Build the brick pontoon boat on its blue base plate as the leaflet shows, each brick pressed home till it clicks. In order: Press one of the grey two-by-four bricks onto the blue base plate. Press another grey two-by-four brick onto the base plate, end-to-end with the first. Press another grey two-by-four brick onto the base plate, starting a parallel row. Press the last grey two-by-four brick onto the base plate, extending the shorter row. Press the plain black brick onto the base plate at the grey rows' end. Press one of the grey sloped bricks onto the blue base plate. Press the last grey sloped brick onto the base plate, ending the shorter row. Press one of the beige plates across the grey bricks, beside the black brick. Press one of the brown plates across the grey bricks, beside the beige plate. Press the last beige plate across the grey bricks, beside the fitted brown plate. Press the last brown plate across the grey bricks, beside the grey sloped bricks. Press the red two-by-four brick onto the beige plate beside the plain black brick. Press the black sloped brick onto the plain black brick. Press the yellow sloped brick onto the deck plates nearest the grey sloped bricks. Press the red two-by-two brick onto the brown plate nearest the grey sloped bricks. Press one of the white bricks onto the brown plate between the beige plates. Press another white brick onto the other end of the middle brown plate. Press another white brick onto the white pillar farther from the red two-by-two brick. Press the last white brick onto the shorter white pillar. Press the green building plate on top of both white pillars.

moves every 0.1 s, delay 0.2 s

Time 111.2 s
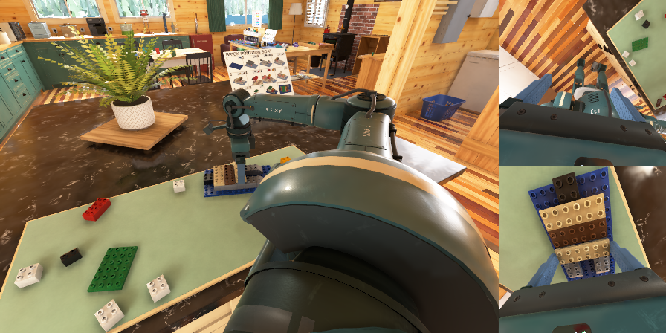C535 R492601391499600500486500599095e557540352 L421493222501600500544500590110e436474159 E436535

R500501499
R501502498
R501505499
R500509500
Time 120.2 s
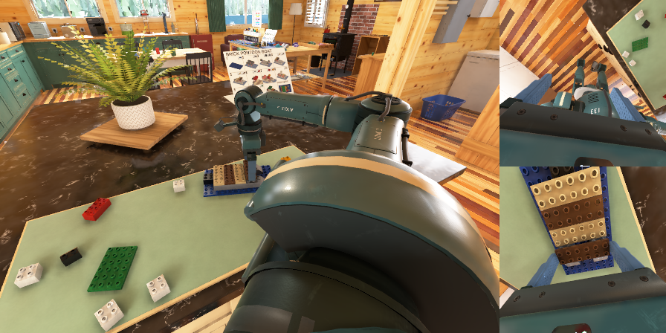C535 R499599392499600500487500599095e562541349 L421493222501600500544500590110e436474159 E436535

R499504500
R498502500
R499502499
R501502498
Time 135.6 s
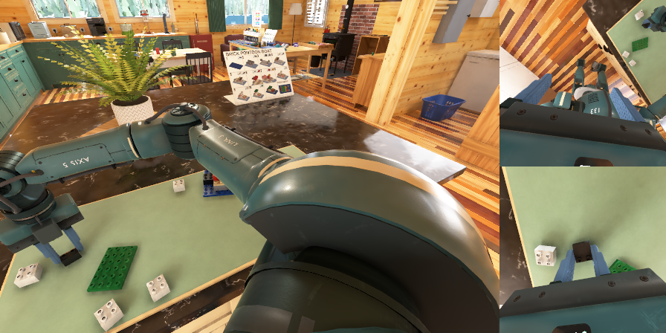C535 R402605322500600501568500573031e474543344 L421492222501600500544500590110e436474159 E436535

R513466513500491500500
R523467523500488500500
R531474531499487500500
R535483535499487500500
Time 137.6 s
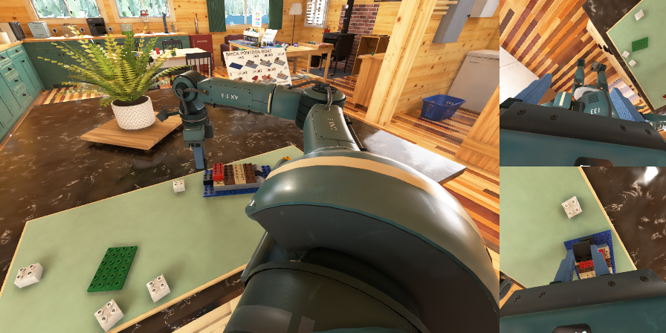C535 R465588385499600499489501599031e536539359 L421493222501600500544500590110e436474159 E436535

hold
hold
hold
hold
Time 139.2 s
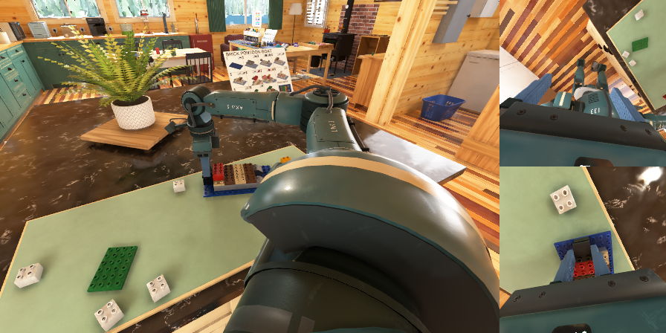C535 R467598387499600500486500599031e538540359 L421493222501600500544500590110e436474159 E436535

R501502500
R500503501
R499505501
R500508500
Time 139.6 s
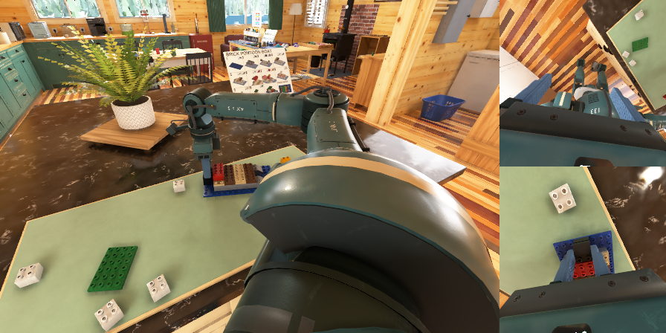C535 R468599387498600500486500599031e538540359 L421493222501600500544500590110e436474159 E436535

R500512500
R500514500
hold
hold
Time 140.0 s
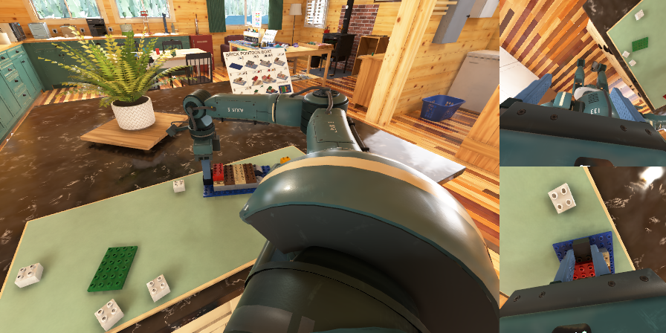C535 R467599387498600500486499599031e538541359 L421493222501600500544500590110e436474159 E436535

hold
R501507500
R501502500499500499510
R500501500
hold
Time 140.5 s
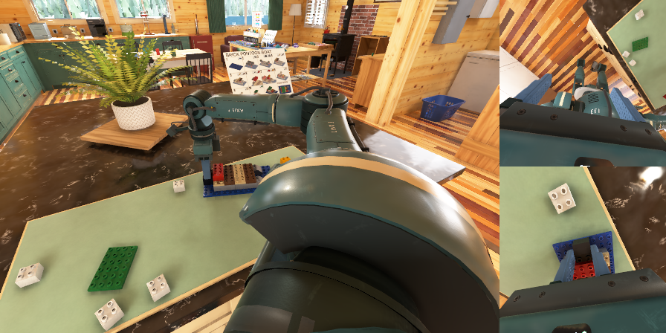C535 R467599388498600501486499599031e538541359 L421493222501600500544500590110e436474159 E436535

hold
R500498500
R500492500e501495500
R501485501
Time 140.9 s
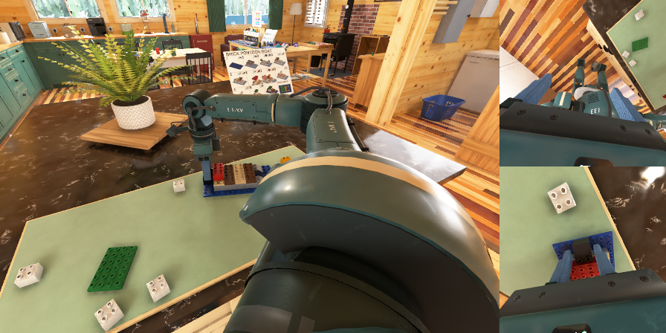C535 R468600387499600500486500599041e538541359 L421492222501600500544500590110e436474159 E436535

R505484502500503500500
R511487505500507500505
R521491509500513500500
R532494514500519500500
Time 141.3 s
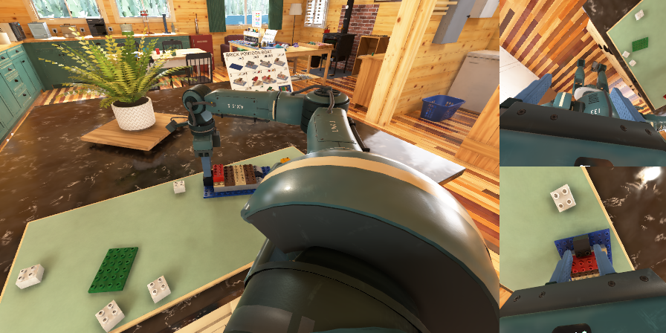C535 R469596387499600500488500599041e538540358 L421494222501600500544500590110e436474158 E436535

R541497517500524500500
R545498519500526500500
R547499520500526500500e526504490
R547500520500526500500e524504489
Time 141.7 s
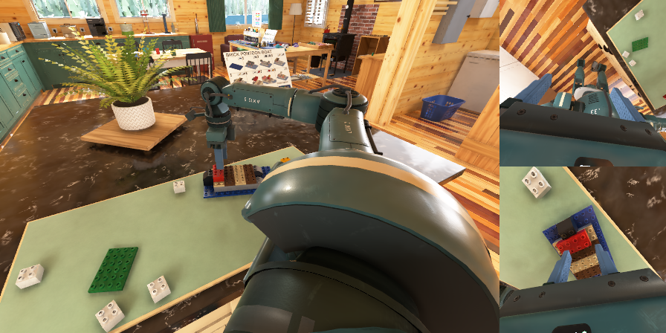C535 R481593393499600500514500599046e547540356 L421494222501600500544500590110e436474158 E436535

R548500520500527499500e521503490
R547500520500527499500e518502490
R546502519500527500500e516503491 Le500500501
R547503519500527500500e513502491
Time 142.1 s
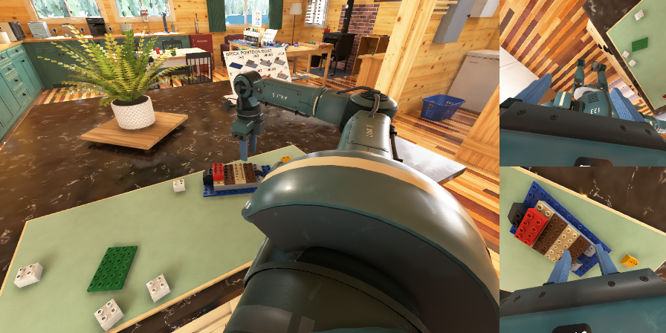C535 R501591402499600500551501586046e558540351 L421492222501600500544500590110e436474159 E436535

R545504519500525500500e510502492
R541506517500523500500
R534509514501521499500
R525512510501516499500
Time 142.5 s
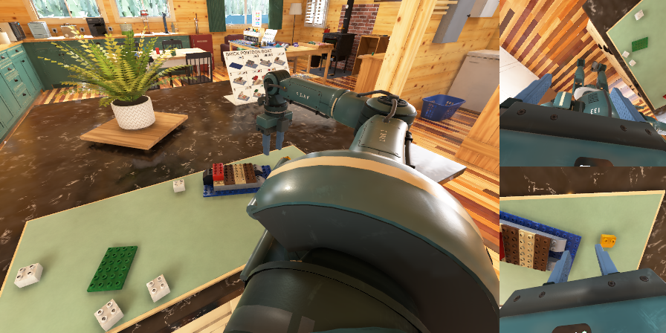C535 R520593410498600499580502560046e564541348 L421493222501600500544500590110e436474159 E436535

R515512506500510500500
R506510503500505500500
R501506501
R499502500
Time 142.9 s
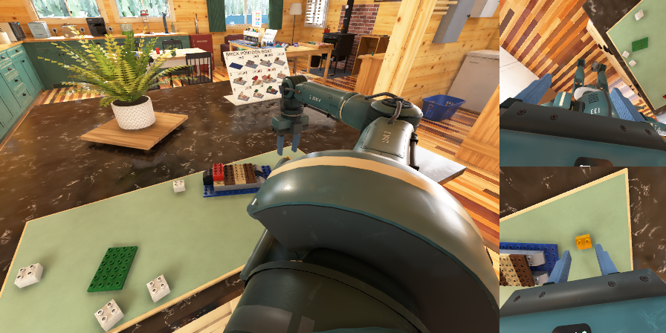C535 R532598415498600500592502539046e565541347 L421493222501600500544500590110e436474159 E436535

hold
hold
hold
R500506500
R500512500500499500500
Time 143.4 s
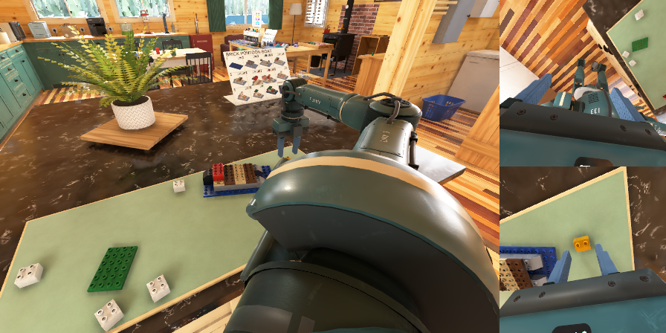C535 R532599415499600500593501537046e565541347 L421493222501600500544500590110e436474159 E436535

R500514500
R500512500
R500509500
R500506500500500500460
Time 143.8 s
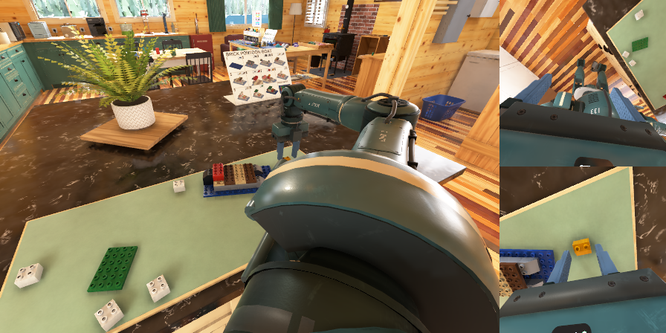C535 R532603415499600500592501538046e565541347 L421493222501600500544500590110e436474159 E436535

R500505500500500500460
R500504500500500500460
hold
hold
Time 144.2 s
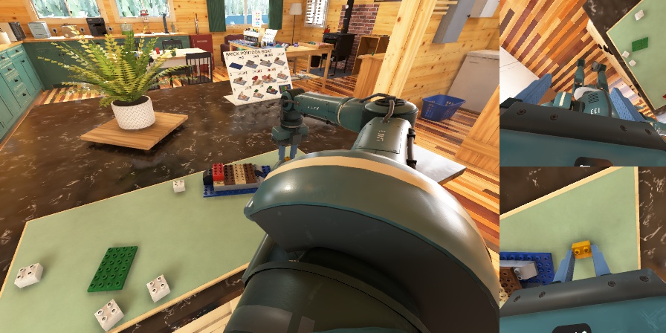C535 R532606415499600500592501538031e564541348 L421493222501600500544500590110e436474159 E436535

hold
R499494500500506500500
R498485499500514500500
R494477497500522500500
R489474495500529500500
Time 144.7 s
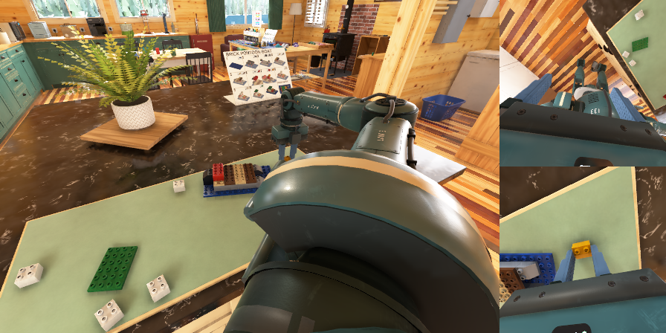C535 R531605415498600500595501533031e564541347 L421493222501600500544500590110e436474159 E436535

R483477492500532499500
R479483489500532499500e498501501
R476488487500533500500e497502501
R474491486500533500500e496502502
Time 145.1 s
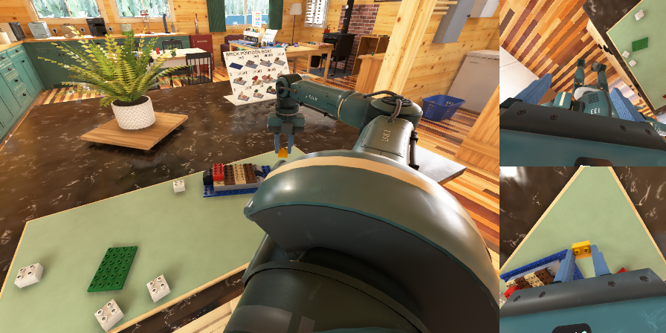C535 R526595412499600500600501491031e565540347 L421493222501600500544500590110e436474159 E436535

R472495486500533500500
R472498486500533500500
R472500485500533501500
R472501485500533501500
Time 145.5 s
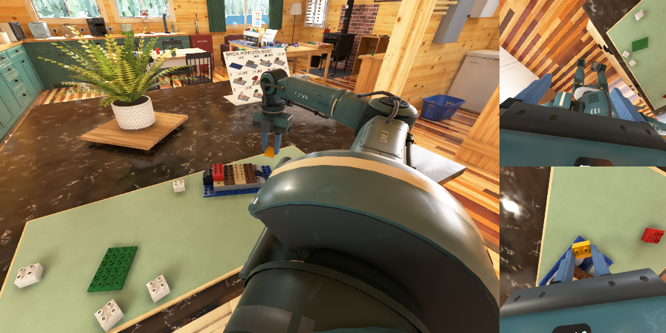C535 R515591406500600500584500446031e564541348 L421493222501600500544500590110e436474159 E436535

R473501485499532500500
R472502486499532500500
R474504486500532501500
R477506488500529501500
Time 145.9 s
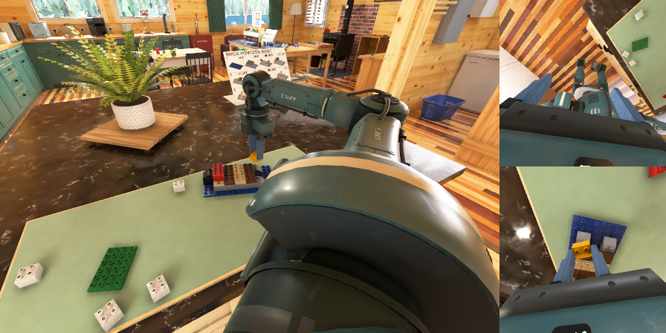C535 R503592400500600500549500413031e561540350 L421493222501600500544500590110e436474159 E436535

R485507492500520501500
R492508496500510500500
R497506499500504500500
R500503500
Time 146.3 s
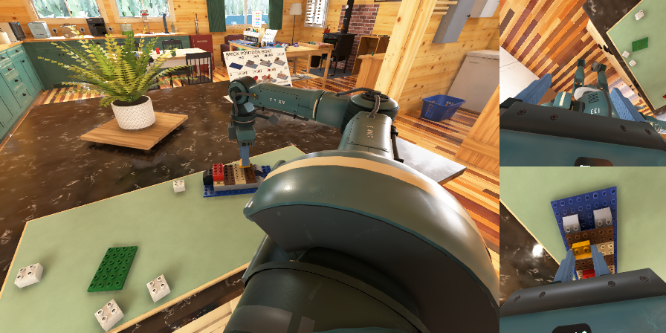C535 R495594395499600500517500402031e557540352 L421493222501600500544500590110e436474159 E436535

R501501500
hold
hold
hold
hold
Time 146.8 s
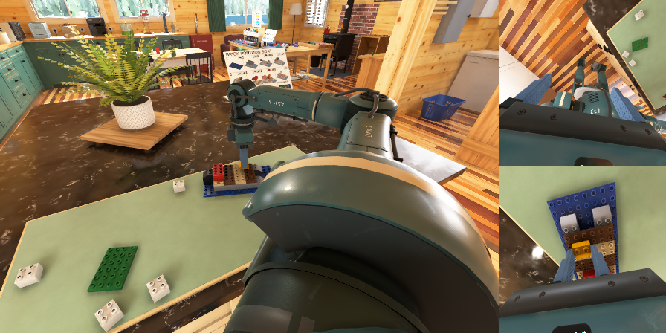C535 R495595395499600500514500401031e557540352 L421493222501600500544500590110e436474159 E436535

R500502500
R500504500
R500505500
R500504500
R499503500
hold
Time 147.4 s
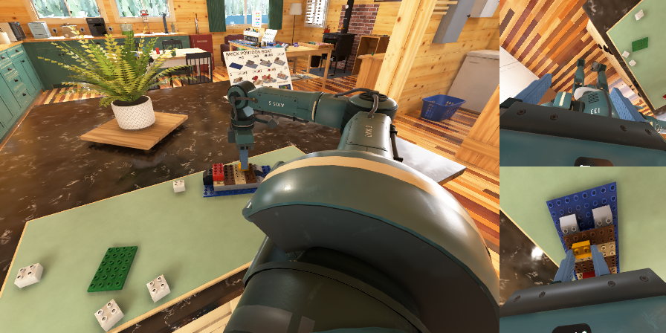C535 R495597395499600500514500401031e557540352 L421493222501600500544500590110e436474159 E436535

R499501499
R501502499
R501505499
R500509500
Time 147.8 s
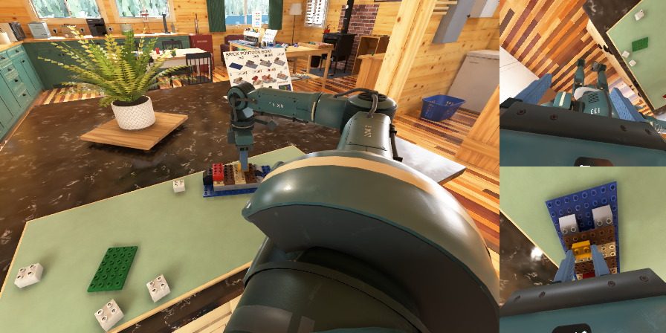C535 R495597395499600500514500401031e557540352 L421493222501600500544500590110e436474159 E436535

R500512500
R500513500
R501513500
hold
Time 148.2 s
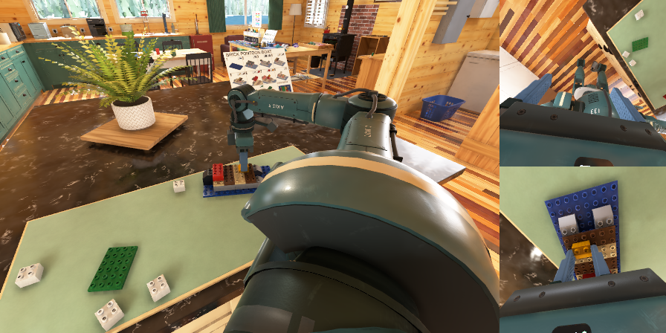C535 R494598395498600500514500401031e557540352 L421493222501600500544500590110e436474159 E436535

hold
R501507500
R501502500499500499510
R501501500499500499509
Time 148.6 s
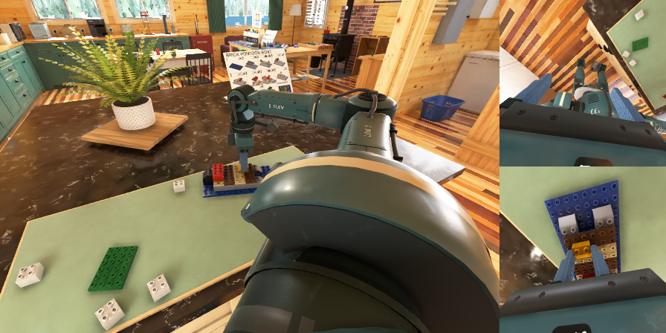C534 R494598396498600501514501401031e557540352 L421493222501600500544500590110e436474159 E436535

hold
hold
R499498500
R499492500
